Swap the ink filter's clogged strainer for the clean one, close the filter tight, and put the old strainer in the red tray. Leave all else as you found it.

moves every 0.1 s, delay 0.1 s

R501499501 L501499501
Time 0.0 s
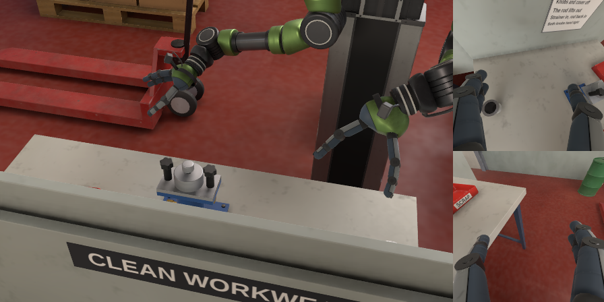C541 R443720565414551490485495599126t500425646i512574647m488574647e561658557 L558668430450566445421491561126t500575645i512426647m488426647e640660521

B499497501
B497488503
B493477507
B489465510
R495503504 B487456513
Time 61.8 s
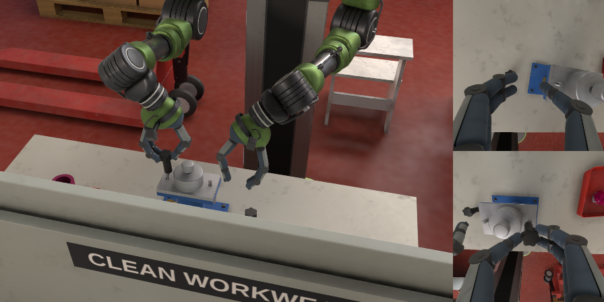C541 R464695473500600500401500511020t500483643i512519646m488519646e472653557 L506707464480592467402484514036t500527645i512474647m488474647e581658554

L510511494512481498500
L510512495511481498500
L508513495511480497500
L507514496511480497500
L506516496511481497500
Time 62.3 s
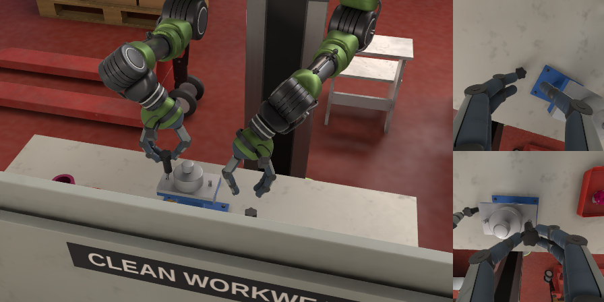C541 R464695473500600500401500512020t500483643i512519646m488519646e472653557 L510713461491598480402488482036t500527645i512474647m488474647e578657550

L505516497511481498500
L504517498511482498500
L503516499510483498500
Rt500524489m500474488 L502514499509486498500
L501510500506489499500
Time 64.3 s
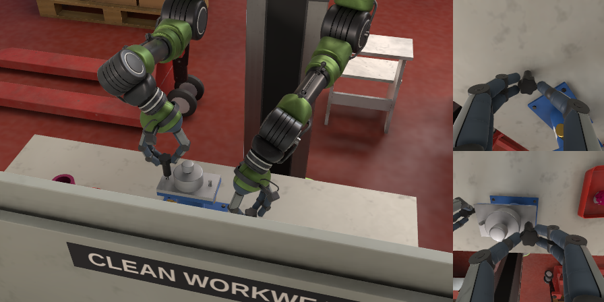C541 R463697473500600500401500512020t500481644i512518646m488519646e472653557 L512730460500600500415500448026t500522645i512479647m488479647e572653540

R502499503m500483493 Lt500492497i500506498m500506498
R501499504 Lt500484493i500512495m500512495
R499500503 Lt500479491i500516494m500516494
R498500501 Lt500481492m500516494
R499500499 Lm500516494
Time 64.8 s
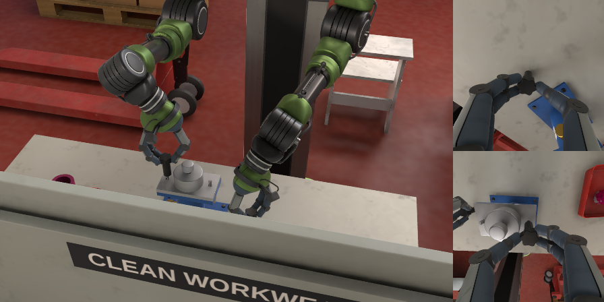C541 R463698473500600499401500512020t500481644i512518646m488519646e473653557 L512730460500600500415500448021t500519644i512481646m488481646e572653540

R500501499
R501501499
hold
hold
hold
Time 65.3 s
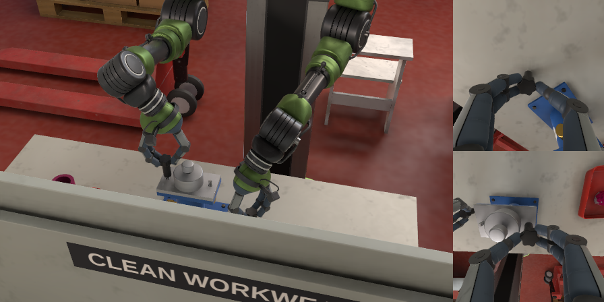C541 R463698473500600500401500512020t500481644i512518646m488519646e472653557 L512730460500600500415500448021t500519644i512481646m488481646e572653540

R501502502501500501500 L500494501
R502505502501501501500 L500488501
R502506502501507501500 L498476502
R501505501500514500500 L495466503
R500502501499522500500 L487455505
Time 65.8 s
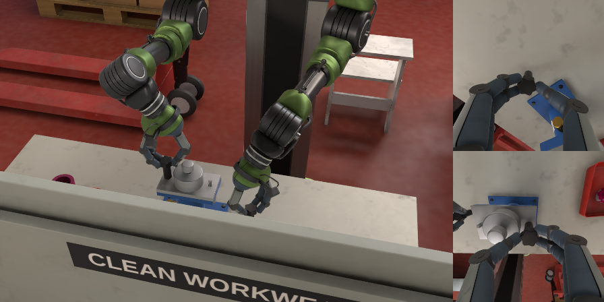C541 R463700473500600501401500516020t500481645i512518646m488518646e473653557 L511725460500600500415500448021t500519644i512481646m488481646e572653541

R500500501499528500500 L479449507500499500500
R500500501500531500500 L471446508
R499500502500531500500t500513496i500489496m500487496 L466447508500498500500
R494499505500522500500t500505499i500496499m500496499 L464448509
R488497508t500499500i500501500m500501500 L465451510
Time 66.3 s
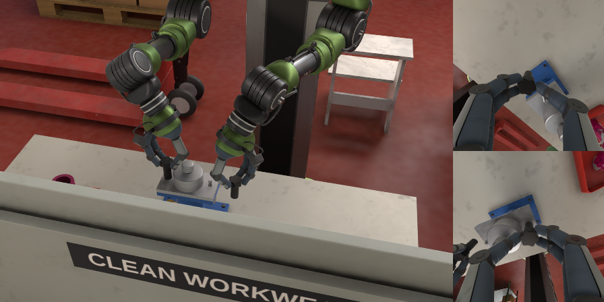C541 R463700473500600501416500554021t500480645i512518646m488518646e475656563 L501704463500600500416500446021t500519644i512481646m488481646e569652542

R480497505t500499499i500503500m500503500 L468464509500499500500
R473498500t500501498i500505500m500505500 L471480508
R467499500t500504498i500506500m500505500 L480498506500499500500
R467500505t500509498 L489506504500499500500
R484500517t500511498 L497507503
